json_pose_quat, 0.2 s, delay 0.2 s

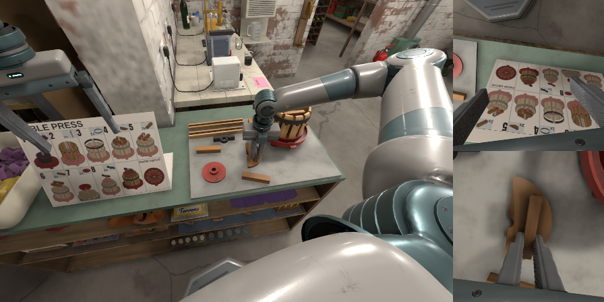R 479 -347 41, 0 0 -100, -44 -90 0, 15. L 520 143 334, 0 0 -100, 0 100 0, 128. Base. Camera 125 -35 610, 58 -28 -76, -44 -90 0
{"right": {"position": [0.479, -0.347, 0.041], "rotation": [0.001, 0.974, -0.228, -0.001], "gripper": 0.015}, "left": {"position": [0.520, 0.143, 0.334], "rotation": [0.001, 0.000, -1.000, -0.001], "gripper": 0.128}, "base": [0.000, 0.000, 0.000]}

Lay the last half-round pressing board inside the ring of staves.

{"right": {"position": [0.479, -0.347, 0.081], "gripper": 0.000}}
